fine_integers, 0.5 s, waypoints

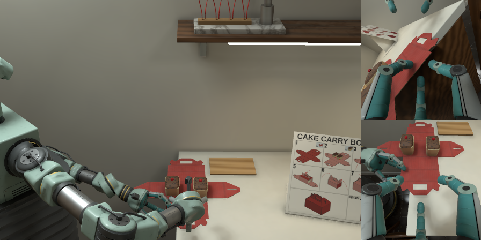R 440 -449 89, 52 53 -67, 38 -85 -37, 80, tips 0 -48 147, 41 24 147, -42 24 146. L 452 -321 -8, 41 -87 -28, -91 -36 -20, 38, tips 0 27 147, 23 -13 146, -23 -13 147. Base. Camera -426 -1299 1102, 61 63 -48, 71 -70 0
43975,-44879,8925,-24658,-3365,-8787,7964,0,-4796,14656,4133,2355,14684,-4156,2387,14630,45231,-32102,-849,16851,-13438,14518,3762,0,2725,14661,2297,-1332,14649,-2300,-1343,14662,0,0,0

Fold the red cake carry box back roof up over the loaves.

43971,-44847,8966,-24659,-3374,-8800,8027,0,-4816,14656,4172,2364,14687,-4167,2451,14632,46145,-33082,-756,18238,-9265,12174,3796,0,2751,14664,2318,-1353,14658,-2322,-1353,14671,2,-6,-1
